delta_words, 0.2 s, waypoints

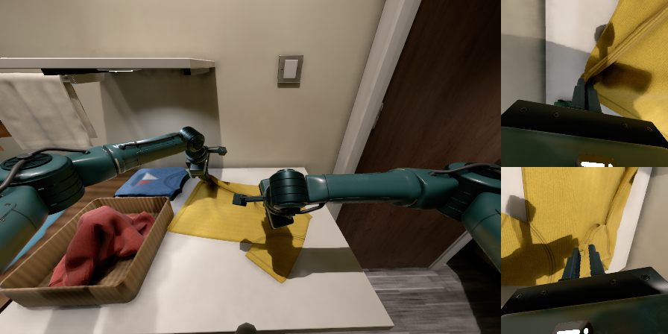R 51 356 352, -7 81 59, -25 -59 77, 17. L -178 380 553, -1 92 40, 1 40 -92, 3. Base. Head -1 31. Camera 426, 0 52 85, 100 0 0

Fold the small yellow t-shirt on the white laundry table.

R left 21 up 7 near 3 tipnear 2 ccw 7 tipright 3 close 1 L right 0 tipaway 0 close 1 B500500500
